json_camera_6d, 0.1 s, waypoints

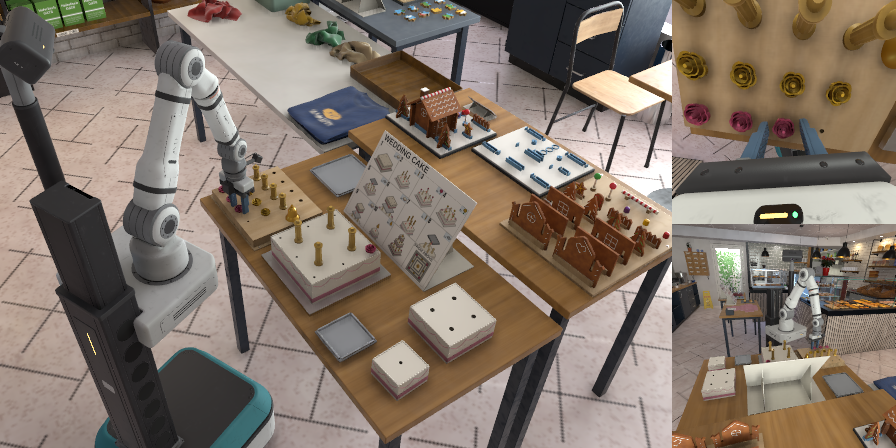R -306 -57 2006, 0 75 66, 75 44 -50, 44. Base. Camera 1330, 1 -75 -66
{"arm": {"position": [-0.306, -0.057, 2.006], "rotation": [0.661, -0.495, 0.564, 0.750, 0.437, -0.496], "gripper": 0.044}, "base": [0.000, 0.000, 0.000]}

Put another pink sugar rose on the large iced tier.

{"arm": {"position": [-0.307, -0.053, 2.009], "rotation": [0.661, -0.496, 0.563, 0.750, 0.437, -0.496], "gripper": 0.044}, "base": [0.000, 0.000, 0.000]}
